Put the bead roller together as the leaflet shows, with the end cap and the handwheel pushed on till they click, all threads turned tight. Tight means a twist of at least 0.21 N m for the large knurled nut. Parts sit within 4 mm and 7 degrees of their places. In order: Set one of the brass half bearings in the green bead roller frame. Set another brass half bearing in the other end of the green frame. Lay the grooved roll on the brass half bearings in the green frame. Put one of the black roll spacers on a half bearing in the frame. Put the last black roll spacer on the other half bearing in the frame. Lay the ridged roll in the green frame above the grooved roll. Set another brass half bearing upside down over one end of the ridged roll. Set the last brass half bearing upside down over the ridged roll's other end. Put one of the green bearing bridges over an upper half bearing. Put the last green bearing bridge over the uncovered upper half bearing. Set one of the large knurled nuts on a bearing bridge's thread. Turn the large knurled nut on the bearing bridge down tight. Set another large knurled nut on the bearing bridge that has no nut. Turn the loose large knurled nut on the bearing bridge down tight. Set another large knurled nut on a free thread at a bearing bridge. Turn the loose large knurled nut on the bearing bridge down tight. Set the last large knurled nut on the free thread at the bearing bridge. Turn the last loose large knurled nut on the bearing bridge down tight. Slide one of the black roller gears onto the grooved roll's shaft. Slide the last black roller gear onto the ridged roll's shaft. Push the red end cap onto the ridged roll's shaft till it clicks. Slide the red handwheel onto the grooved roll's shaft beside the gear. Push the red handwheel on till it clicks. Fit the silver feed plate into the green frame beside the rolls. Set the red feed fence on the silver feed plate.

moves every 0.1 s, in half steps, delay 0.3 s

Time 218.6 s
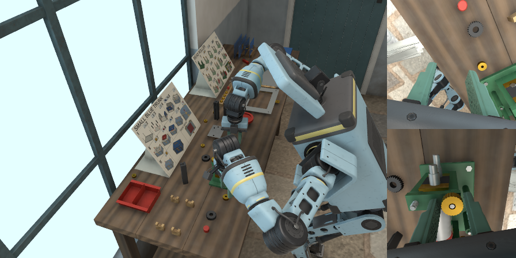C538 R532736518500600501598500478034e581659574 L516722436500600500460500592042e551697374

R498500502500382500500
R498500502500380500500
R500500500500380500500
R500500498500380500500
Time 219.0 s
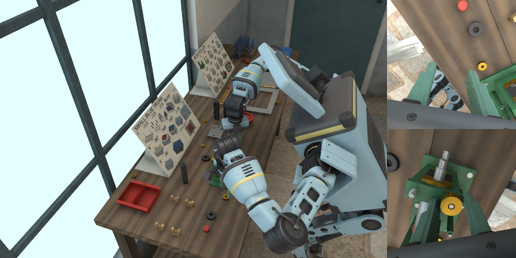C538 R532736518500600501593500535034e577666579 L516721436500600500460500592042e551697374

R500500500500378500500
R500500500500378500500
R500500500500380500500e493522507
R500500500500380500500
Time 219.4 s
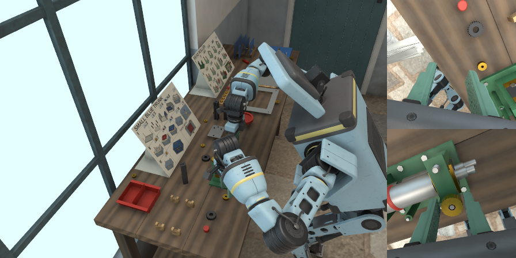C538 R532736518500600501541500591034e575672582 L516722436500600500460500592042e551697374

R500500500500380500500
R500502500500384498500
R500500500500390498500e498510502
R500500500500392500500
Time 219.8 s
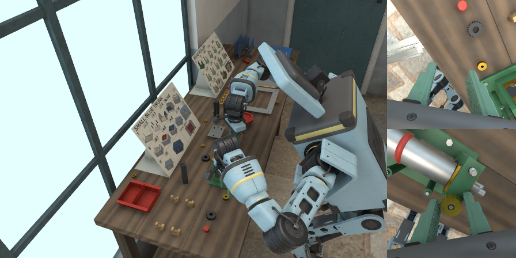C538 R532736518500600500444500583034e573679584 L516722436500600500460500592042e551697374

R502500498500388500500e498510502
R500500500500382500500
R500500500500380500500
R500500500498380500500
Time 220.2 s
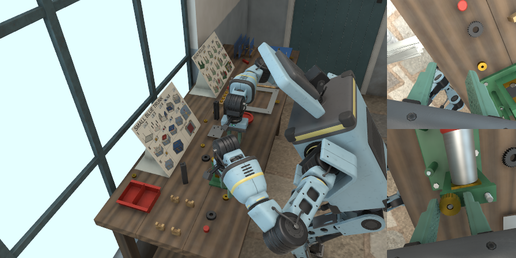C538 R532736518500600501401500515034e572682584 L516722436500600500460500592042e551697374

R500500500500380498500e496518501
R500500500500380500500
R500500500500380500500
R500502500500380500500e498514502
